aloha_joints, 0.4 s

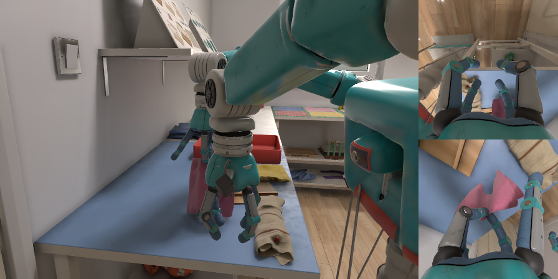R joints 113 28 -87 76 112 -84 -18, 493 -10 154, 0 1 -100, 7 100 1, 0, tips 0 -7 120, 83 0 119, 0 6 120, -84 0 118. L joints 119 67 -108 116 -68 69 105, 424 225 120, -1 1 -100, 74 67 0, 43, tips 0 29 123, 28 0 123, 0 -28 123, -28 0 123. Torso joints 296. Base. Camera 405 646 371, 12 -96 -24, -99 -13 0
[2.084, 1.164, -1.886, 2.021, -1.190, 1.204, 1.836, 0.34, 0.000, 0.029, 0.123, 0.028, 0.000, 0.123, 0.000, -0.028, 0.123, -0.028, 0.000, 0.123, 1.974, 0.495, -1.517, 1.320, 1.947, -1.467, -0.309, 0.00, 0.000, -0.007, 0.120, 0.083, 0.000, 0.119, 0.000, 0.006, 0.120, -0.084, 0.000, 0.118, 0.296, 0.000, 0.000, 0.000]

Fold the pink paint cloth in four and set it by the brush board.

[2.084, 1.165, -1.886, 2.022, -1.191, 1.204, 1.836, 0.35, 0.000, 0.029, 0.123, 0.028, 0.000, 0.123, 0.000, -0.029, 0.123, -0.028, 0.000, 0.123, 1.954, 0.560, -1.516, 1.410, 1.931, -1.451, -0.301, 0.00, 0.000, 0.008, 0.110, 0.085, 0.000, 0.117, 0.000, -0.017, 0.103, -0.085, 0.000, 0.118, 0.296, 0.000, 0.000, 0.000]
